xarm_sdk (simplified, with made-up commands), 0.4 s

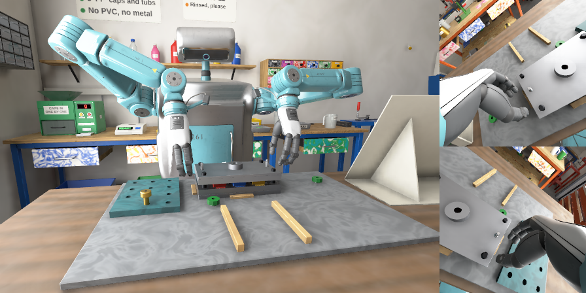R 412 -95 961, -28 12 -95, 95 -11 -29, 43, tips 23 17 125, 25 76 126, 6 75 125. L 412 170 977, -28 -14 -95, -95 -8 29, 42, tips 22 -19 124, 25 -76 126, 7 -75 126. Base. Camera 1033 -118 1136, -96 18 -19, 18 98 0
right.set_servo_cartesian([412.0, -94.6, 961.3, -163.1, -5.0, 81.6])
right.set_gripper_position(382)
right.move_thumb(23.2, 17.3, 125.0)
right.move_index(24.5, 76.0, 125.6)
right.move_middle(6.4, 75.0, 125.4)
left.set_servo_cartesian([411.9, 170.1, 977.2, 163.1, -6.2, -83.1])
left.set_gripper_position(370)
left.move_thumb(22.2, -18.7, 124.3)
left.move_index(24.9, -75.9, 125.6)
left.move_middle(6.8, -75.2, 125.6)
base.move(0.0, 0.0, 0.0)

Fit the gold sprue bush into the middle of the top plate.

right.set_servo_cartesian([468.7, -145.8, 966.3, -173.2, -3.8, 94.3])
right.set_gripper_position(372)
right.move_thumb(15.2, 18.4, 124.0)
right.move_index(24.9, 75.9, 125.6)
right.move_middle(6.4, 75.1, 125.4)
left.set_servo_cartesian([417.4, 223.5, 1036.5, 171.8, -7.5, -105.2])
left.set_gripper_position(367)
left.move_thumb(15.2, -18.7, 124.3)
left.move_index(24.8, -75.9, 125.7)
left.move_middle(6.7, -75.2, 125.6)
base.move(0.1, 0.0, 0.0)
